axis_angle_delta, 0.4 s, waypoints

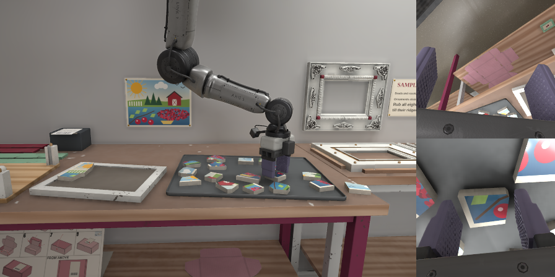R -157 -108 29, 0 0 -100, -100 5 0, 57. L 525 -64 276, 0 0 -100, 0 -100 0, 94. Base. Camera 530 309 292, -68 -70 -21, -71 70 1

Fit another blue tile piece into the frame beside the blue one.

right position: 0.0 0.0 -0.3; gripper: 4.4
left position: 0.0 0.0 0.0
base: 0.0 0.0 0.0
